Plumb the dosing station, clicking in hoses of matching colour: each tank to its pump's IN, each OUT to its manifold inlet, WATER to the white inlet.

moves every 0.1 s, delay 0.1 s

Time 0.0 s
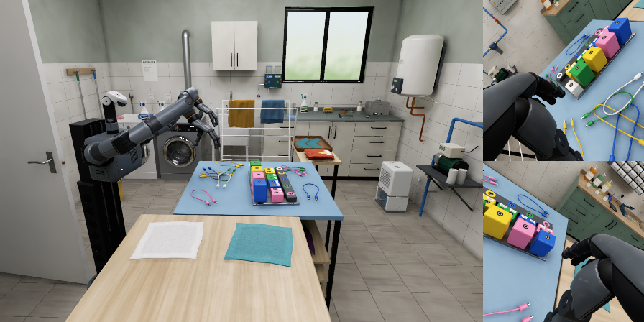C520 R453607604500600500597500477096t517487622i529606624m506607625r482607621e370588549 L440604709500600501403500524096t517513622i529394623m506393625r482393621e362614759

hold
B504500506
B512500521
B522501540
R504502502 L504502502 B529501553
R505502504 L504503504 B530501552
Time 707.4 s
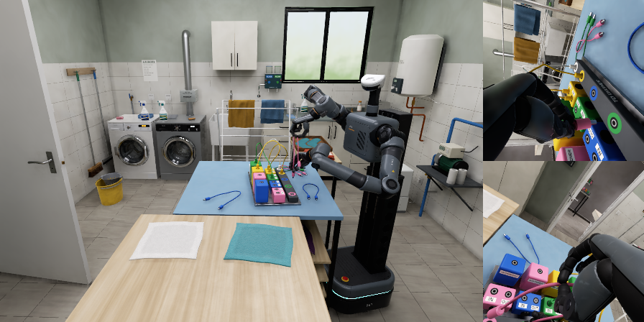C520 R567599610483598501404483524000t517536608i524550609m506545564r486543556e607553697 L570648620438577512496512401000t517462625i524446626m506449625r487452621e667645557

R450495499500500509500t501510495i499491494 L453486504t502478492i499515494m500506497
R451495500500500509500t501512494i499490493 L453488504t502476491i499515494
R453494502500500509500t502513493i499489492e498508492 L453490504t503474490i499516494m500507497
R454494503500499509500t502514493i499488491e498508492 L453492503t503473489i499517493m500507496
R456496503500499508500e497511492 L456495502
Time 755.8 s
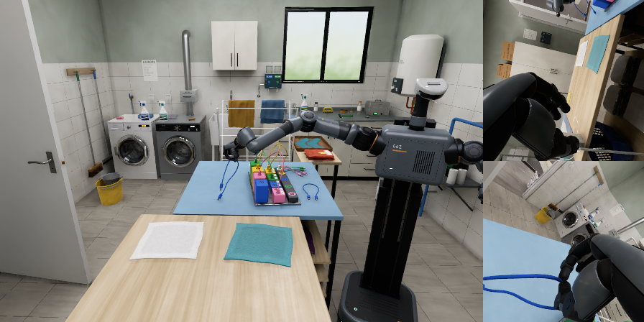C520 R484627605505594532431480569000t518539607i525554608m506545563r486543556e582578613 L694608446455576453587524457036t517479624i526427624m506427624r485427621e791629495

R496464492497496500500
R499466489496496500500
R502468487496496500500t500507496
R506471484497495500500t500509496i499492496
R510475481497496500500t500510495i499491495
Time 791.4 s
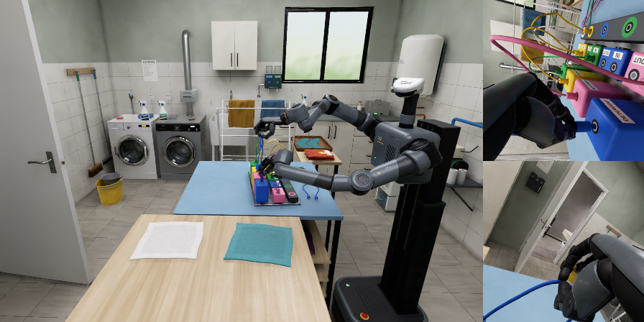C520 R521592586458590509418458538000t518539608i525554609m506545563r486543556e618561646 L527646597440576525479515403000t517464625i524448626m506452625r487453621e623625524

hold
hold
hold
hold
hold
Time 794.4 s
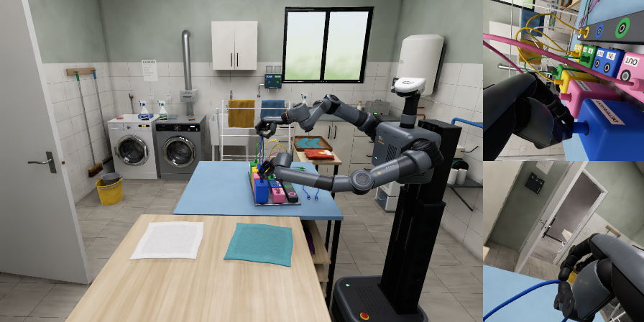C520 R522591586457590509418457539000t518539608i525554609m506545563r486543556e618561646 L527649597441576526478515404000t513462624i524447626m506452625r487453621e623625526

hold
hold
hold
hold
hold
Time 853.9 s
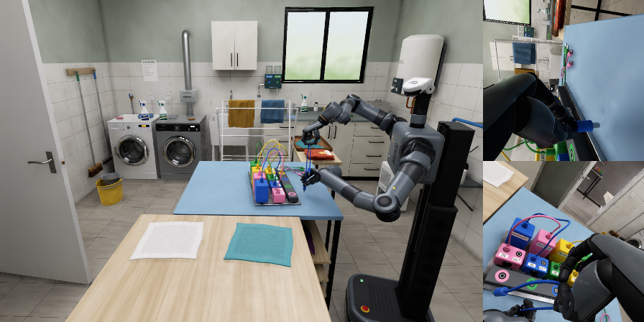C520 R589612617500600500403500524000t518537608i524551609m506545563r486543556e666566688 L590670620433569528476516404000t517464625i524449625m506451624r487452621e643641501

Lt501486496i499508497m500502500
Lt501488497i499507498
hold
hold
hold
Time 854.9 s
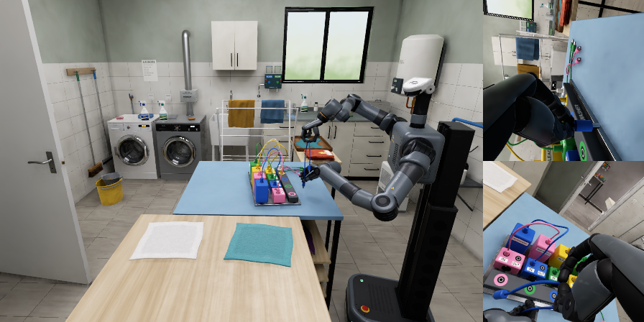C520 R586607617498600501402498519000t518536608i524551609m506545563r486543556e667565688 L587663622433570526481518403000t516463625i524448625m506453624r487453621e641642503

R472488504500492503500 L470475514503491497500e483497524
R464495502500492504500 L462482512502492497500e483495524
R459501500501491504500i499488492 L457489509501495498500e483492522
R455505499501491504500t501512494 L453494506501497499500e484490519
R454506499501491504500 L452497504
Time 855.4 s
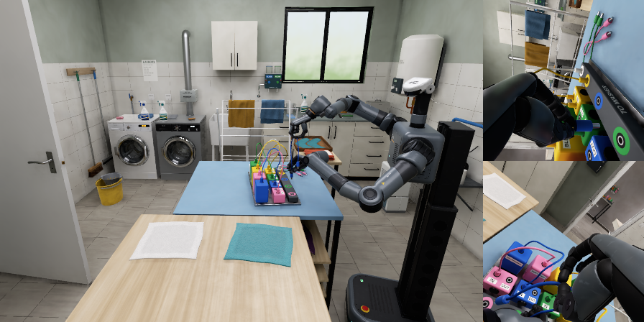C520 R571603618492600501400492504000t518536608i524551609m506545563r486543556e663566683 L570654627434572520494521402000t516463625i524448625m506453624r487453621e632640515

R456504500501491505500 L455500502
R460503501500492505500 L460501501
R471503503500494503500 L471502501
R483503502500496502500 L483503501
R493501501 L494501501
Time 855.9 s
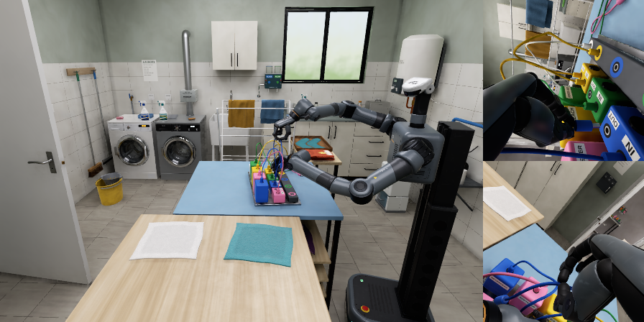C520 R548606618486599501402487488000t518536608i524551610m506545563r486543556e654572673 L547654628434573520495522403000t516463625i524448625m506453624r487453621e626635525

L499499500
hold
hold
hold
hold
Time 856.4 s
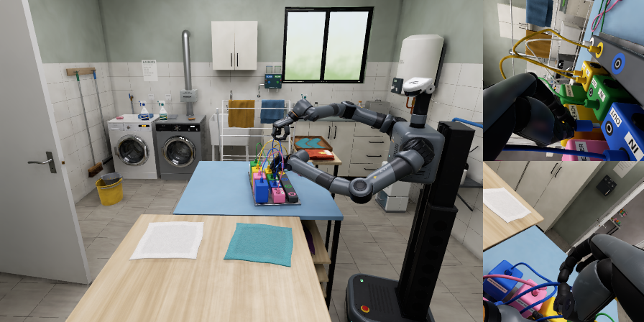C520 R547606618485599500402486488000t518536608i524551610m506545563r486543556e653573672 L546654629434572520495522403000t516463625i524448625m506453624r487453621e626635526

hold
R500500499 L501500499
hold
hold
hold
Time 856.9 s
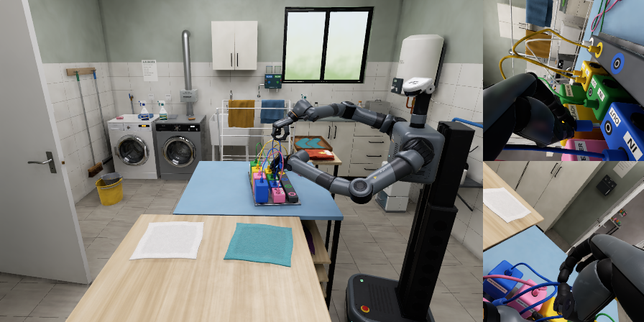C520 R546606618485599500402486488000t518536608i524551610m506545563r486543556e653573672 L546654628434572520495522403000t516463625i524448625m506453624r487453621e626635526

hold
hold
hold
hold
hold
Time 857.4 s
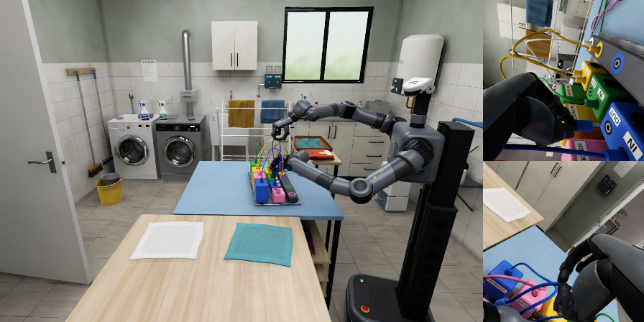C520 R546606618485599500402486488000t518536608i524551610m506545563r486543556e653573672 L546654628434572520495522403000t516463625i524448625m506453624r487453621e626635526

hold
hold
hold
hold
hold
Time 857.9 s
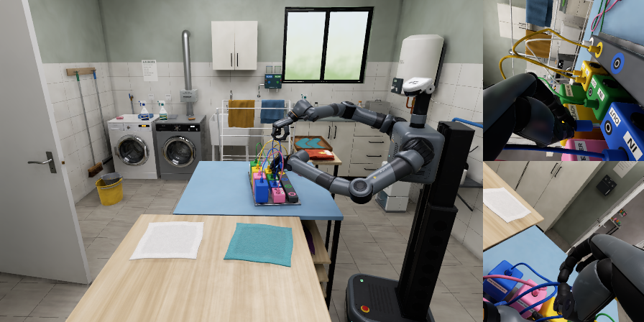C520 R546606618485599500402486488000t518536608i524551610m506545563r486543556e653573672 L546654628434572520495522403000t516463625i524448625m506453624r487453621e626635526

hold
hold
hold
hold
hold
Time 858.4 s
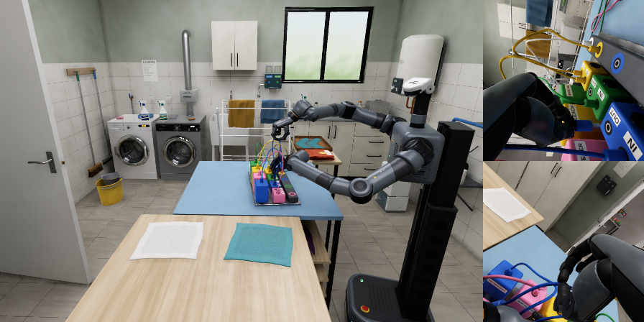C520 R546606618485599500402486488000t518536608i524551610m506545563r486543556e653573672 L546654628434572520495522403000t516463625i524448625m506453624r487453621e626635526

hold
L498504500
L496508500
L497509501
L497508501
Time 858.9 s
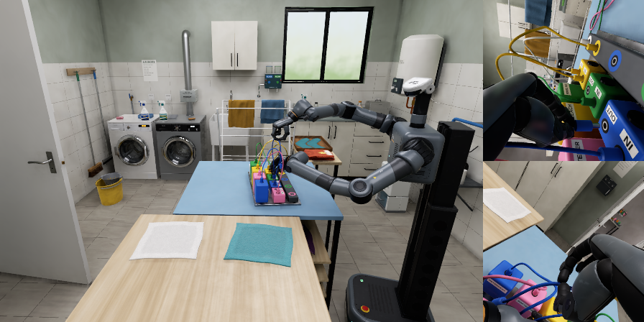C520 R546606618485599500402486488000t518536608i524551610m506545563r486543556e653573672 L545657628434572520495522403000t516463625i524448625m506453624r487453621e626636527

L499506500
L500505500
L501506501
L501506501
L500505500500499500500
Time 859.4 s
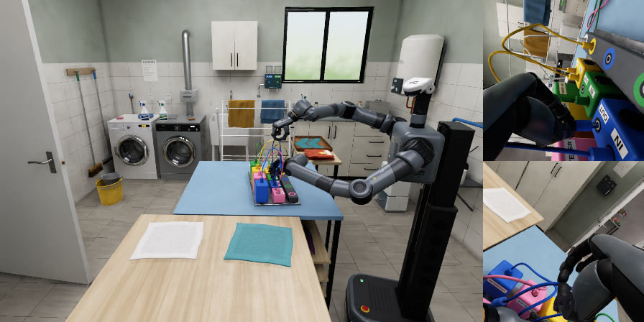C520 R546606618485599500402485488000t518536608i524551610m506545563r486543556e653573672 L545660629434572520495522403000t516463625i524448625m506453624r487453621e626637528

L500504500
hold
hold
hold
L500508499
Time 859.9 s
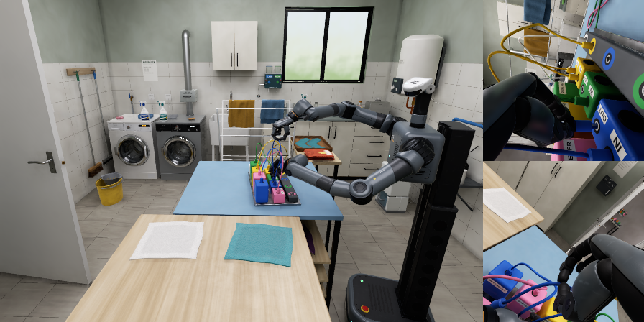C520 R547606618485599500402485488000t518536608i524551610m506545563r486543556e653574672 L545660629433572520495522403000t516462625i524448625m506453624r487453621e627637528

L500513498499500499500
L500516498
L499517498498501498500
L499520498
L498523498497500498500
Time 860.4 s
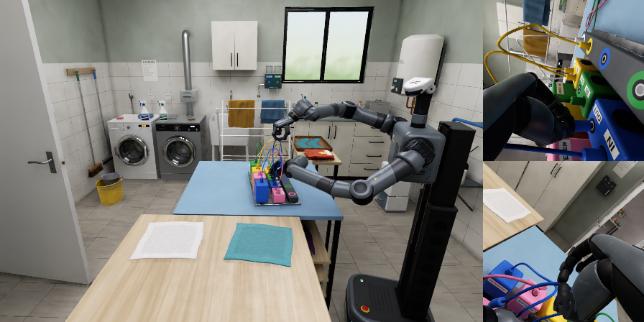C520 R547606618485599500402485488000t518536608i524551610m506545563r486543556e653573672 L545662629434572520495522403000t515462624i524447626m506453624r487453621e627638528

L498526497497500497500
L496524496497500497500m500501499
L496524496t503490497i499511496
R495503500 Lt504489497i499512496m500502499
L496524496t504489496
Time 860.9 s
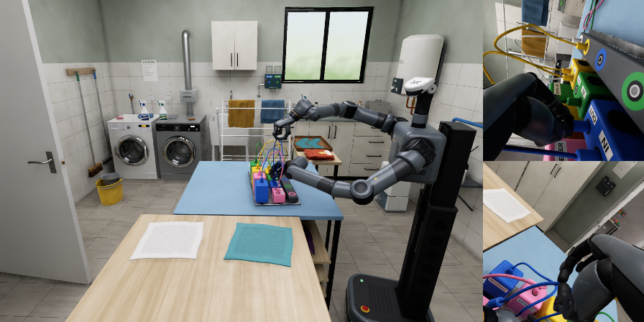C520 R548605618485599500402485488000t518536608i524551610m506545563r486543556e653573672 L546663629434572520494522403000t514460624i524445626m506452624r487453621e627638529

Lt504488496i499513495m500503499
Lt504487495i499514495
hold
L496524496t504486495i499516494m500505497
L496525496t504485495
L496526496t504484494i499517494
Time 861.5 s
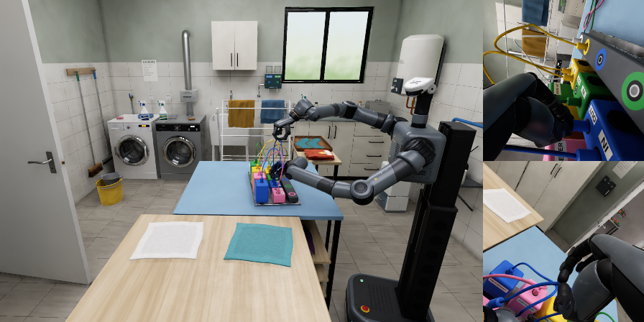C520 R548606618485599500402485488000t518536608i524551610m506545563r486543556e653574672 L546663629434572520494522403000t514459623i524445626m506451625r487453621e627639529

L496527496496500497500t504483493m500506497
L496528496t505482493i499518493
Lt505481493
Lt505480492i498519493
Lt505479491i498519492m500507496
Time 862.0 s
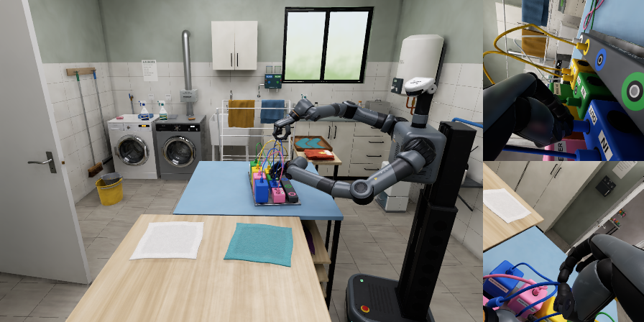C520 R548605618485599500402485488000t518536608i524551610m506545563r486543556e653574672 L546663629434573520494522403000t514459623i524446626m506451625r487453621e627639529

R494503502 L496528496t505478491i498520492
L496529496t505477490i498520492
L496531495t505476490m500508496
R494504501 L497532495495500497500t506475489i498521491
L497533495
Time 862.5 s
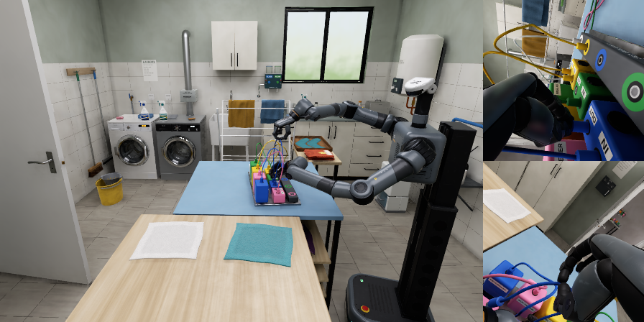C520 R548605618485599500402485488000t518536608i524551610m506545563r486543556e653574672 L546663629434572521494523403000t514458623i524446626m506451625r487453621e627639529

L495533495
L493533495t505480491i498519492m500507496
L494533497t506479491i498520492
L495533497t506478491m500508496
L495533495t506477490i498521491
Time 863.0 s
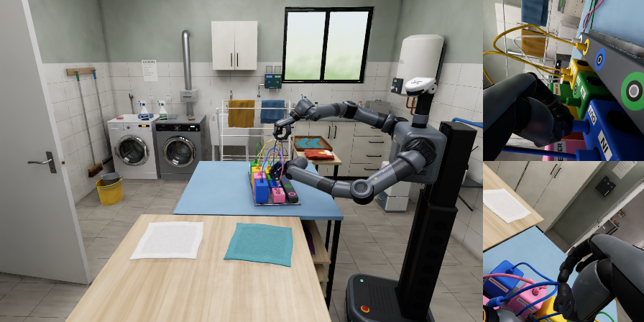C520 R548605618485599500402485488000t518536608i524551610m506545563r486543556e653574672 L546664629434572520494522403000t514458623i524445626m506450625r487453621e627638530

L495533492t506476489i498522491m500509495
L495533493
L495533495t506476489
hold
R493504500
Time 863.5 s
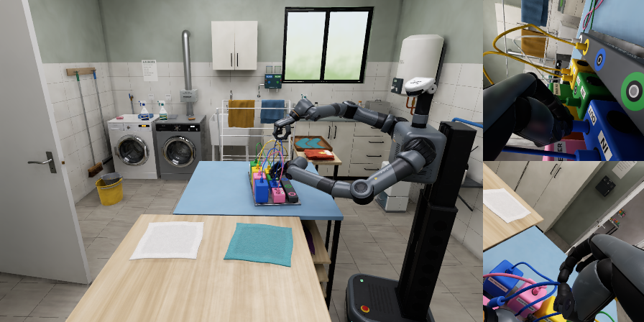C520 R548605618485599500402485488000t518536608i524551610m506545563r486543556e653574672 L546664629434572520494522403000t514457623i524445626m506450625r487453621e627639529

hold
hold
hold
hold
hold
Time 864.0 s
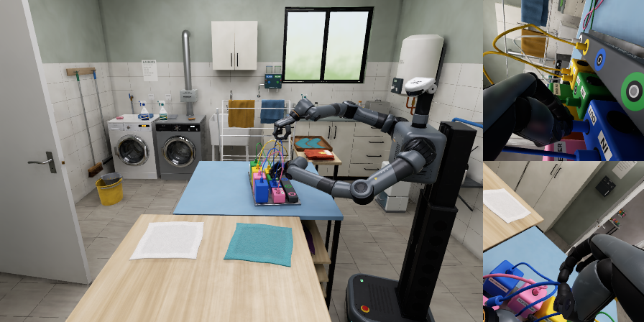C520 R548605618485599500402485488000t518536608i524551610m506545563r486543556e653574672 L546664629434572520494522403000t514457623i524445626m506450625r487453621e627639529

hold
hold
hold
hold
hold
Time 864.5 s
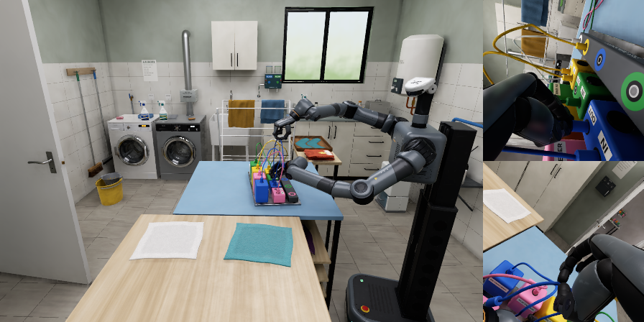C520 R548605618485599500402485488000t518536608i524551610m506545563r486543556e653574672 L546664629434572520494522403000t514457623i524445626m506450625r487453621e627639529

hold
hold
hold
hold
hold
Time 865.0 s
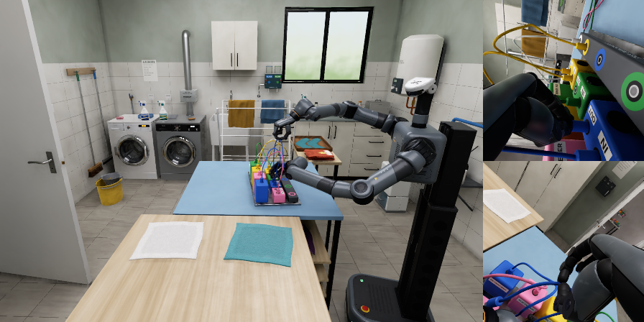C520 R548605618485599500402485488000t518536608i524551610m506545563r486543556e653574672 L546664629434572520494522403000t514457623i524445626m506450625r487453621e627639529

hold
hold
hold
hold
hold
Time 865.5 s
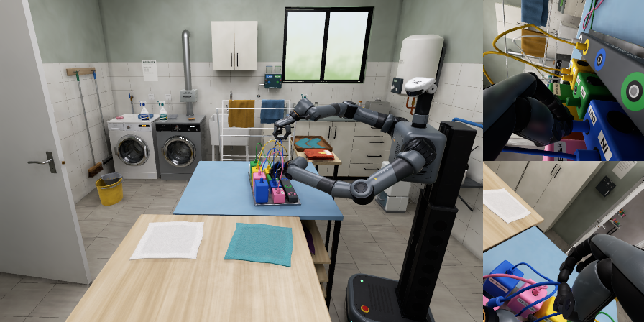C520 R548605618485599500402485488000t518536608i524551610m506545563r486543556e653574672 L546664629434572520494522403000t514457623i524445626m506450625r487453621e627639529

hold
hold
hold
hold
hold
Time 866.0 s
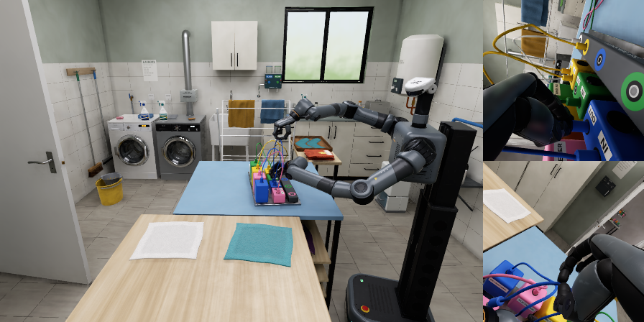C520 R548605618485599500402485488000t518536608i524551610m506545563r486543556e653574672 L546664629434572520494522403000t514457623i524445626m506450625r487453621e627639529

hold
hold
L496524496498500498500t506478490i498520491m500508495r500499500
L497514497499500500500t504490496i499509497m500499498r499492501
L498505498499500500500t503508500i501494499m500487501r499485500
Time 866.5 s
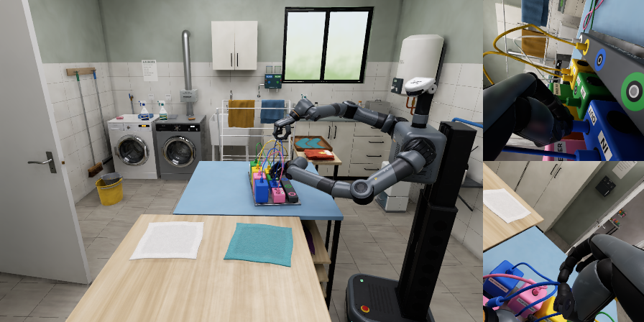C520 R548605618485599500402485488000t518536608i524551610m506545563r486543556e653574672 L546664629434572521494523403000t514457623i524445626m506450625r487452621e627639529

R496502501 L499497500t503517501i501488498m500486500r498483500
L500495501499500499500t503519501i501486498m500487500r499488499
Lt502516501m500492500r499492500
R503499501500499500500 L503497500t500506500i500496500
R503500502500497500500 L505498499t499501500m500498500
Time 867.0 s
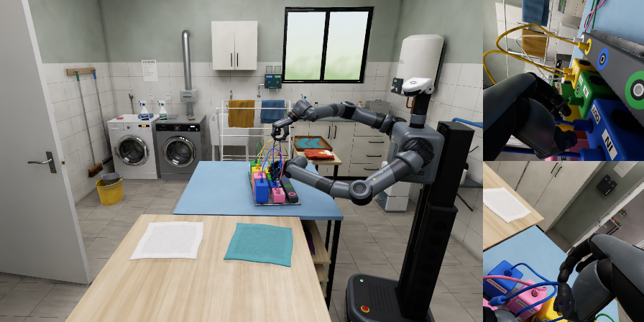C520 R546606618485599500402486488000t518536608i524551610m506545563r486543556e653574672 L545662629434573520494522403025t517475623i525431624m506434625r486434621e627638528

R504501504501495500500 L510500499
R506501505501493499500 L517501499t499499500i500501500
R509501507501489499500 L524499499t500499500
R511500510501487499500e507500514 L527498499500501500500
R513501512501484498500e508501515 L523499499
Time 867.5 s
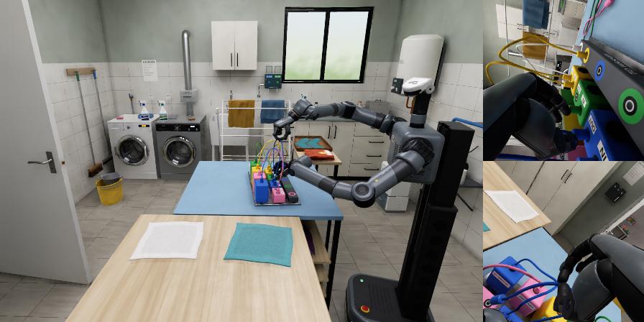C520 R549606621486599500404487476000t518536608i524551610m506545563r486543556e655574677 L552661629434572520494522403027t516475623i525432624m506432625r486432621e629639523

R514501514501481497500e508504515 L520500499
R514502515501479497500 L527500498
R515502516502478497500 L538500496
R515502515502477497500 L545498496e514508482
R515502514502477497500 L548496496t500502500i500498500m500497500r500498500e514507484
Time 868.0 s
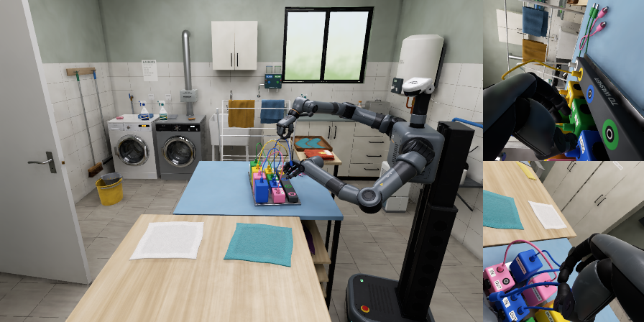C520 R556607628491600498418492443000t518536608i524551610m506545563r486543556e659577684 L568661628434572521494522403026t517475623i525432624m506432625r486432621e634643517

R514504511502478497500 L547493497500502499500
R512507511501480497500 L543489499500503498500t500503500i500497500m500497500r500497500
R510511510501482498500 L536482504499504498500t500505500i500495500m500495500r500495500
R509515509502484498500 L529475508500506498500t500503500i500497500m500497500r500497500
R508518509502487498500 L524469511500508497500t500506500i501494500m500494500r499494500e487490507
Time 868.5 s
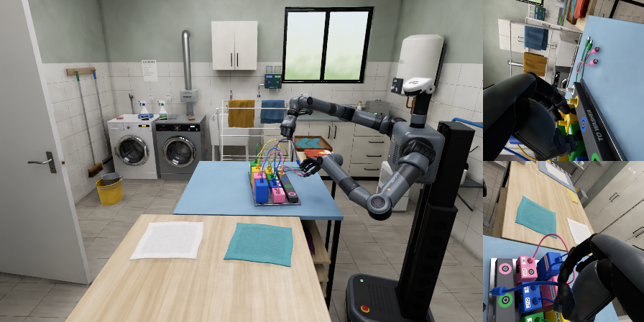C520 R564610635497600498446497416000t518536608i524551610m506545563r486543556e659581686 L591655627436573523491523403033t517478623i526428624m506428625r485428621e640646511

R507522508501489498500 L519466512500508496500e483487510
R506524505500491499500 L513472510500506497500e485489511
R505526504501493499500 L508481508501505498500
R504525503501495499500 L504490504
R503524502500496499500
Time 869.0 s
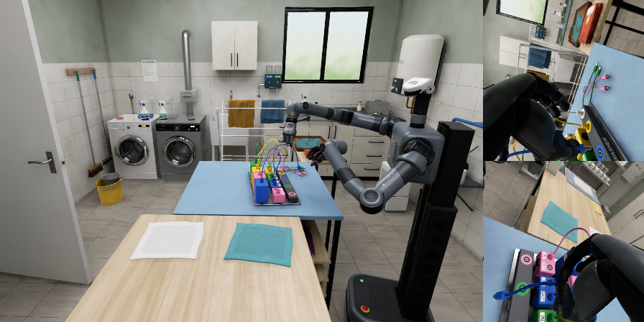C520 R568622639499600500464499407000t518536608i524551610m506545563r486543556e658587686 L601640633443576531480524405045t516484623i526422624m506422625r485422621e633641515

R502520502500497499500e501506501 L500499500500500500500
R502515502
R501511501500499500500
R501509501
hold
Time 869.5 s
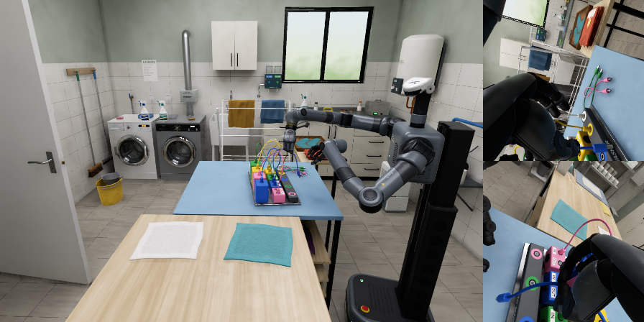C520 R569632640500600500469500405000t518536608i524551610m506545563r486543556e658591687 L601639633443576531480524405045t516484623i526422624m506422625r485422621e633641516

R501501500
hold
R500500500
hold
hold
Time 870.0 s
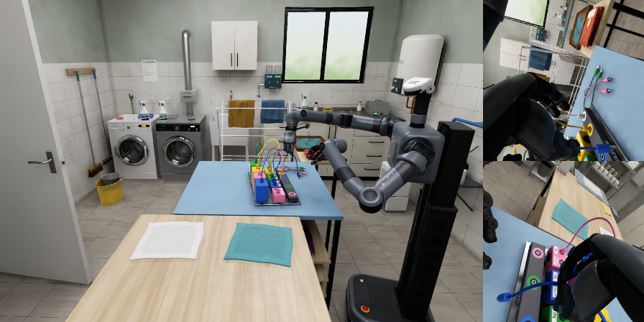C520 R569633640500600500469500405000t518536608i524551610m506545563r486543556e659592687 L601639633443576531480524405045t516484623i526422624m506422625r485422621e633641516

hold
hold
hold
hold
hold
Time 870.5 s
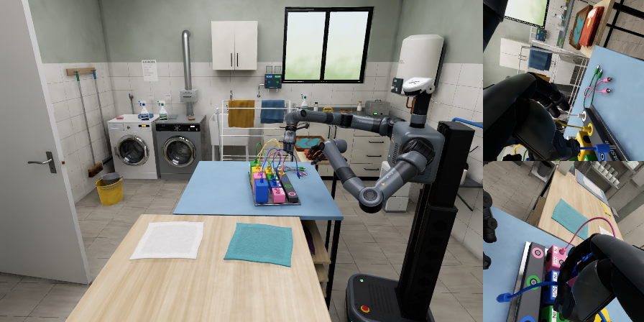C520 R569633640500600500469500405000t518536608i524551610m506545563r486543556e659592687 L601639633443576531480524405045t516484623i526422624m506422625r485422621e633641516

hold
hold
hold
hold
hold
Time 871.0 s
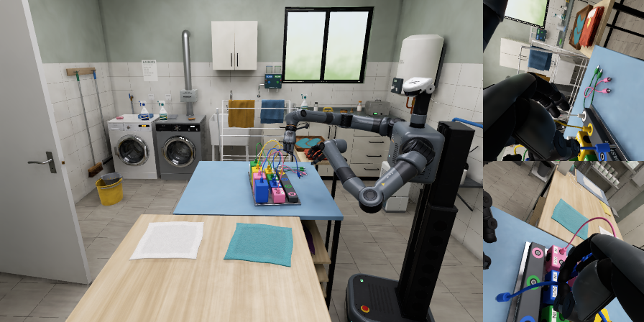C520 R569633640500600500469500405000t518536608i524551610m506545563r486543556e659592687 L601639633443576531480524405045t516484623i526422624m506422625r485422621e633641516

hold
hold
hold
hold
hold
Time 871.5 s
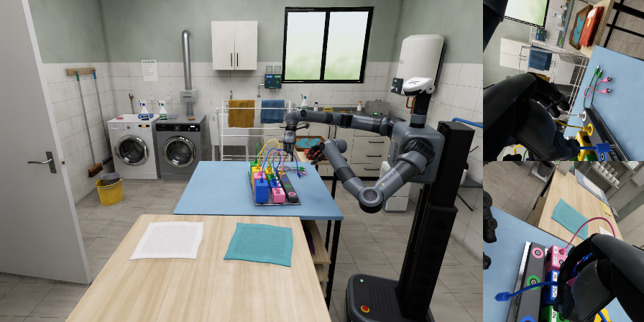C520 R569633640500600500469500405000t518536608i524551610m506545563r486543556e659592687 L601639633443576531480524405045t516484623i526422624m506422625r485422621e633641516

hold
hold
hold
hold
hold
